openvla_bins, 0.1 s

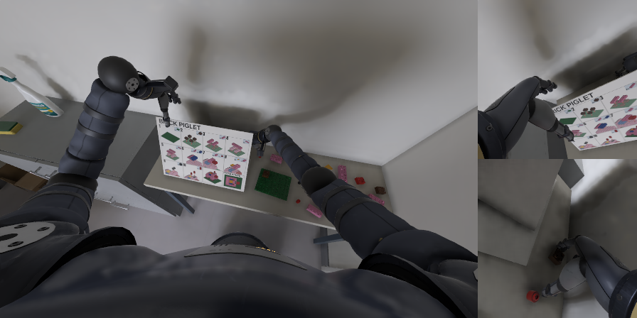R 63 -62 887, 7 39 92, -90 -37 23, 93, tips 15 -7 124, 24 101 126, 6 101 125, -10 40 66, -21 39 59. L -237 -169 569, 0 52 85, -9 85 -52, 96, tips 15 12 123, 21 -106 124, 4 -106 125, -13 -107 122, -28 -104 102. Base. Camera 1508, 0 -52 -85

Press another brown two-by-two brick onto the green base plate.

128 128 128 128 128 128 247 128 128 128 128 128 128 128 128 128 128 128 128 128 128 128 128 128 128 128 128 128 255 128 128 128 128 128 128 128 128 128 128 128 128 128 128 128 128 128 128
